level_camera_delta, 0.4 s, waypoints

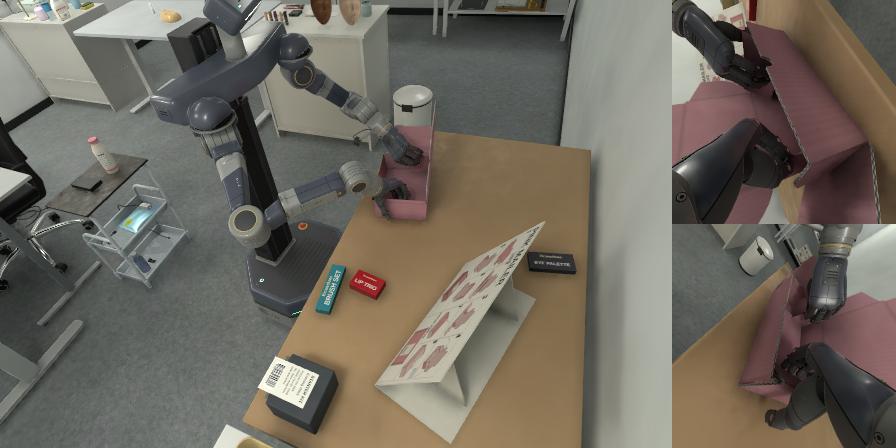R 61 875 883, 31 94 -15, 46 -1 89, 65, tips 15 7 125, 21 87 125, 4 86 125, -13 87 121, -28 89 109. L 153 855 1074, 75 65 10, -5 -10 99, 0, tips 15 -40 124, 21 -53 126, 5 -52 124, -13 -46 121, -28 -49 109. Base. Camera 1694, -10 72 69, 99 13 0

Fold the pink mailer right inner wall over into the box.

R507502496500493495497t500502500i500500500m500499500r500495500l500497500 L500508500501500503500t503470485i498525487m500508496r499494503l500499500 B500500500
